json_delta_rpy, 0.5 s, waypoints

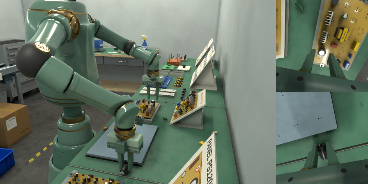R 287 -492 820, 0 0 -100, 92 -38 0, 21. L 437 15 880, 1 -1 -100, -95 32 -1, 34. Base. Camera 297 -1138 1306, 5 95 -32, 100 -5 0

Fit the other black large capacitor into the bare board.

{"right": {"position": {"x": 11.3, "y": 60.4, "z": 38.1}, "rotation": {"roll": 6.5, "pitch": 3.4, "yaw": -25.5}, "grip": 0.14}, "left": {"position": {"x": -26.2, "y": -31.9, "z": 15.3}, "rotation": {"roll": -12.0, "pitch": 9.4, "yaw": 35.2}}}
